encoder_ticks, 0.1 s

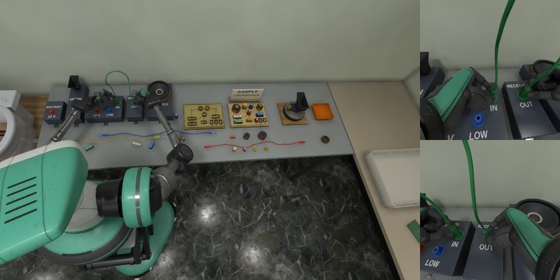R joints 47 28 -46 69 57 -39 46, 656 -95 891, 8 67 -74, 98 -18 -5, 0, tips 15 37 124, 16 59 126, 6 45 63, -10 43 56, -22 42 51. L joints 44 14 -39 69 34 -44 53, 656 15 893, 12 -62 -77, -98 -19 0, 0, tips 12 -38 123, 16 -60 126, 7 -45 63, -10 -43 56, -22 -42 51. Torso joints 308. Base. Camera -130 -340 2003, 41 -14 -90, -10 -99 10
2587,2363,1528,2834,2695,1605,2575,0,15,37,124,16,59,126,6,45,63,-10,43,56,-22,42,51,2552,2206,1604,2830,2435,1548,2653,0,12,-38,123,16,-60,126,7,-45,63,-10,-43,56,-22,-42,51,308,0,0,2048

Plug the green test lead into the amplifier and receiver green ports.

2585,2367,1529,2839,2699,1606,2573,2,16,35,124,16,60,126,6,45,63,-10,43,55,-22,42,50,2552,2211,1600,2833,2443,1551,2653,1,13,-36,123,16,-61,126,7,-45,63,-11,-43,56,-21,-42,51,308,0,0,2048
